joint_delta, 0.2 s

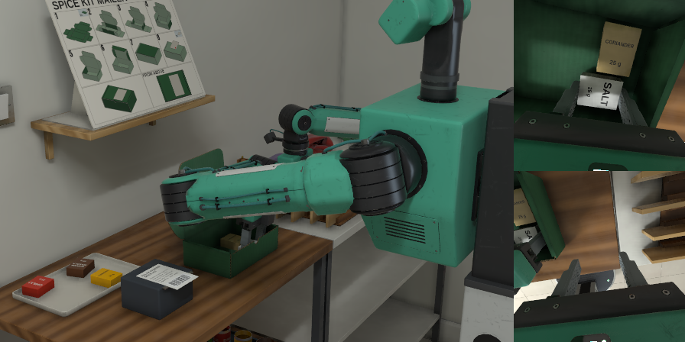R joints 63 49 -65 117 76 -101 63, 505 -226 942, 0 -1 -100, 0 -100 1, 60. L joints 75 9 -95 93 66 -82 87, 539 -73 844, 14 -1 -99, 1 -100 1, 58. Torso joints 646. Base. Camera -468 1474 1652, 51 -80 -31, -84 -54 1

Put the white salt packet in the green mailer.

L500499500499501499499515 B500500500
